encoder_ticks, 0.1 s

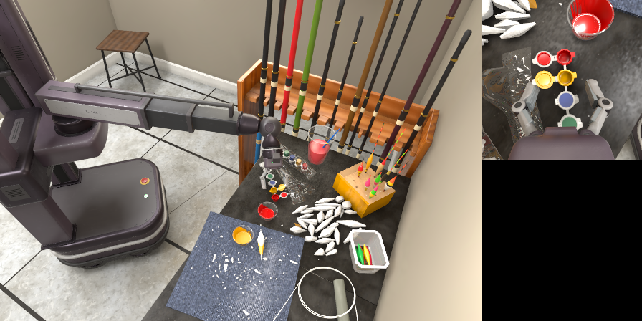R joints 27 136 136 -44 -77 -104, 698 -482 18, -11 -70 -70, -99 15 0, 61. Torso joints 355. Camera 428 -1068 841, 17 65 -74, 97 -26 -1
2359,136,136,1551,1174,870,61,355

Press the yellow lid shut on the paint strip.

2354,133,133,1509,1180,884,61,354
